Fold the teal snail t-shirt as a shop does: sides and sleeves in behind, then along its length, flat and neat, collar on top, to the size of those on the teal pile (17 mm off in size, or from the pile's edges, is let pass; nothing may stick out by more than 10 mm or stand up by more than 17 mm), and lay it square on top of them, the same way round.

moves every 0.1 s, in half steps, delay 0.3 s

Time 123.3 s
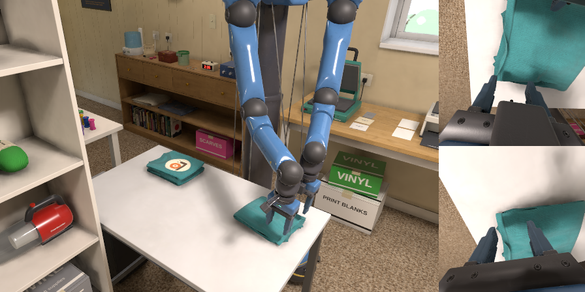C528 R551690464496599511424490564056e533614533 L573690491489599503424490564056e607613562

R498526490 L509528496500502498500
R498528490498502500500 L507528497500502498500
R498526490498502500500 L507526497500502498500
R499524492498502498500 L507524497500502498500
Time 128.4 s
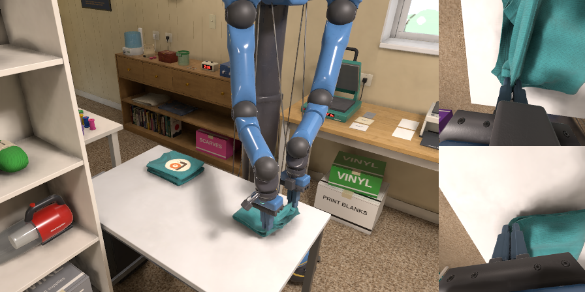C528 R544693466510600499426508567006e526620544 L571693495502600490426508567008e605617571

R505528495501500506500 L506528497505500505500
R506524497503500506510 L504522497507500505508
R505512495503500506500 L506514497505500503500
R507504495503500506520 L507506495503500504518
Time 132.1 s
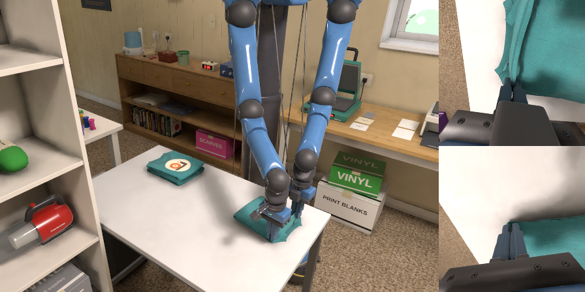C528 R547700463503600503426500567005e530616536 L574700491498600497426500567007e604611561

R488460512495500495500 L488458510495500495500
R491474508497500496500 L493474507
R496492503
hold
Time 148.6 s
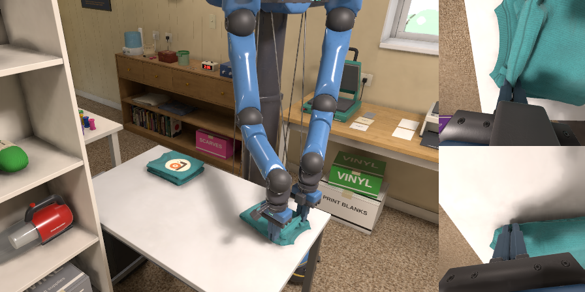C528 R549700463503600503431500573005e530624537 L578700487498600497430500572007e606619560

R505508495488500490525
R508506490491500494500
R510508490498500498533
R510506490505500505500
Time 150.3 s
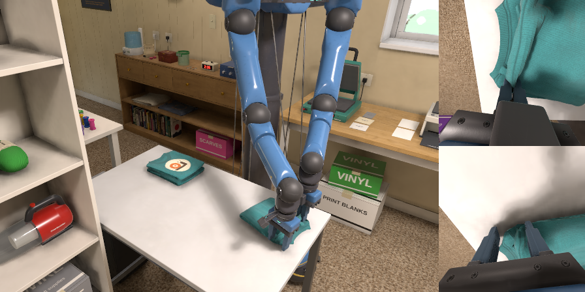C528 R552703459496599510433490574048e535615525 L578700487498600497430500572007e606619560

R491504508498500498490
R491504508495500497500
R493504507493500493492
R492506510490500492492
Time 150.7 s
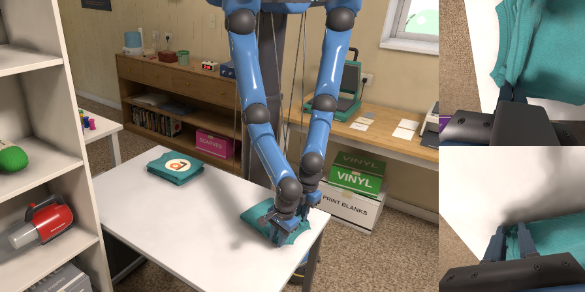C528 R551702461495599511434489574025e535617527 L578700487498600497430500572007e606619560

R492506510488500492500
R493504507493500493500
hold
hold
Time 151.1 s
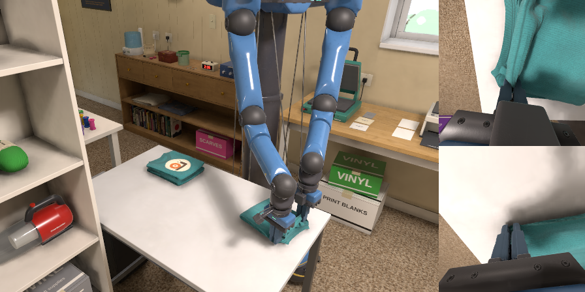C528 R550702462500600506433496574008e532622533 L578700487498600497430500572007e606619560

hold
hold
hold
R497496505500498500500 L500492502500502498500
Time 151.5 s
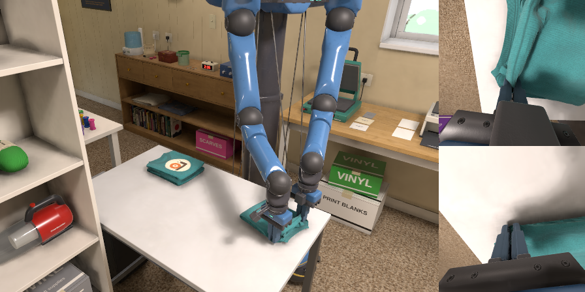C528 R549702463503600502433501574008e530624537 L578700487498600497430500572007e606619560

R497486505498496498500 L498482502498504498500
R496478503497498496500 L496478503498504498500
R498472502497500496500 L497476505495502497500
R498470502497500496500 L496472503493500497500
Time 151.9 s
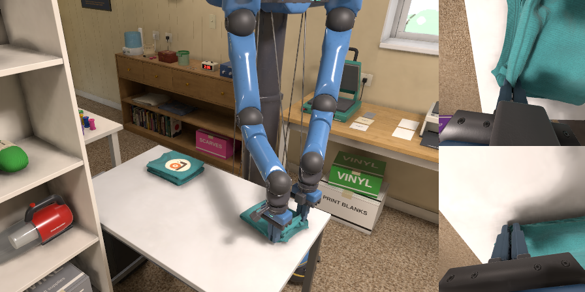C528 R549701463503600502433501574008e530624537 L578699487498600497431501572007e606619561

R498468502497498494500 L497470505495498497500
R500466500495498493500 L496468503493498495500
R500466500495498493500 L496468503491498496500
R500464500494498491500 L498468502491498494500
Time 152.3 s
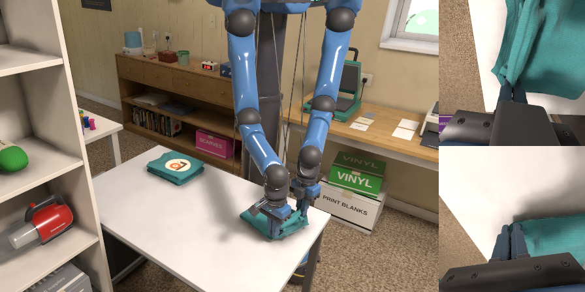C528 R548696463506600500432504573007e529626541 L577694488500600494432504573007e607622565

R502464498494496489500 L496464503491498494500
R502464498492496489500 L496464503490498492500
R501462496492496487500 L496464501488496490500
R499462496492496487500 L494464501488496490500
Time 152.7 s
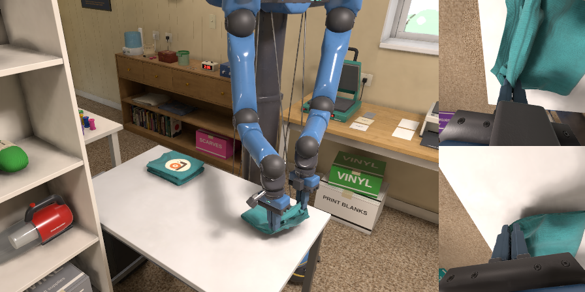C528 R548688463512599496431511572007e527628544 L576687488503599488431511572007e607624569

R500462498492494487500 L494466503488496492500
R501462496492494487500 L494466503488496492500
R499462494492494487500 L494466499488496490500
R499464492492494487500 L491466498488496490500
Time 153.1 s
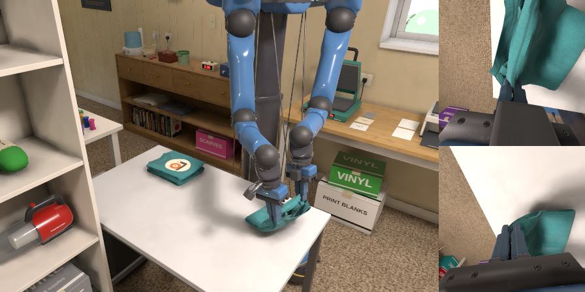C528 R549680462521597490431522569007e525629547 L576679489510597479431522569007e606625572

R496466491492494487500 L489466498488496490500
R496466491493494487500 L489468496488496490500
R496468491493494487500 L489468494488496490500
R496470491493494487500 L491470496490494490500
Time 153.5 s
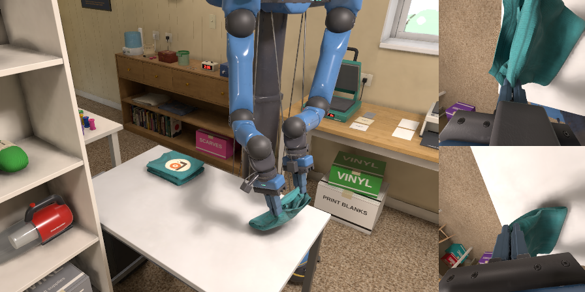C528 R548671461531594485430533563007e524630549 L574671489518594471430533564007e604626574

R496470489494494489500 L491472496490494492500
R496472489494492489500 L491476494490496492500
R496476489494492489500 L491476494490496492500
R496480489494494491500 L491478494493496493500
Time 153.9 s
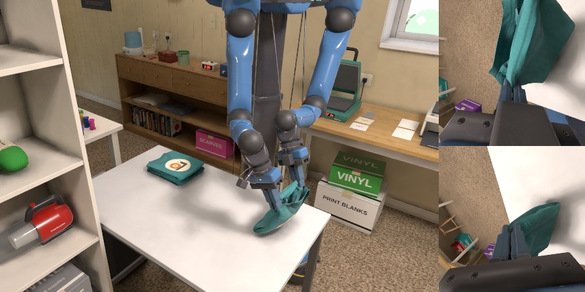C528 R548665459541589482431543558007e522629548 L572664488526589464431543558007e601625574

R496482491495496493500 L491482494495496493500
L493490497
L498496498
hold
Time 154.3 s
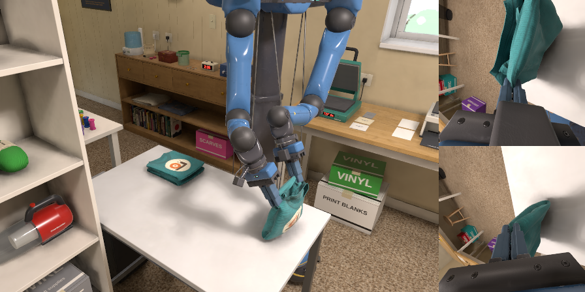C528 R547659456549585480432551552007e520629546 L569659486532585459432551553007e598624574

hold
R500498500
R500492500 L500494502
R500480500e500482498 L500480502e500484502
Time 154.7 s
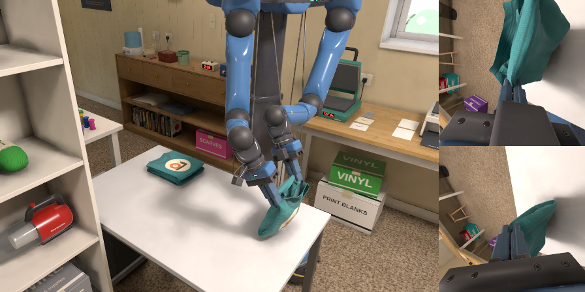C528 R546658456550584479432553551007e520628545 L569658486534584458432553551007e597623573

R500464500e500464500 L500464500e500466502
R500456502e500456500 L500456500e500456500
R500458502e500458500 L500458502e500458500
R500468502e500462500 L500466502e500462502
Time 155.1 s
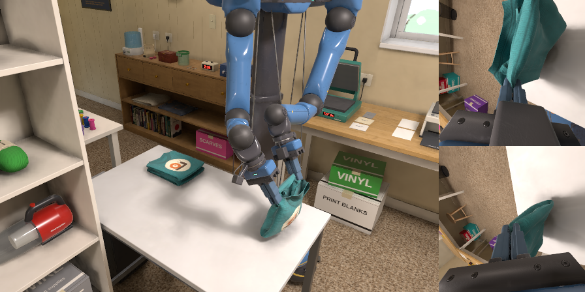C528 R546656456550584480432553551007e520627545 L569656486534584458433553551007e597622573

R500484500e500478500 L500484500e500480502
hold
hold
hold
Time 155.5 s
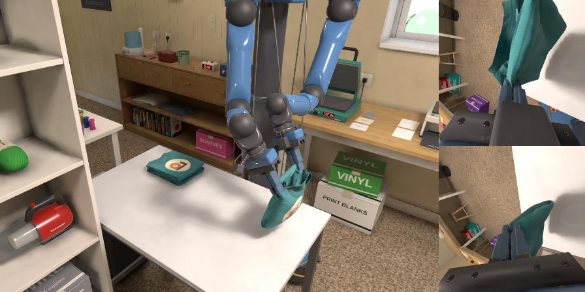C528 R546647456550584479432553551007e520618545 L569647486534584458432553551007e597612573

hold
hold
hold
hold
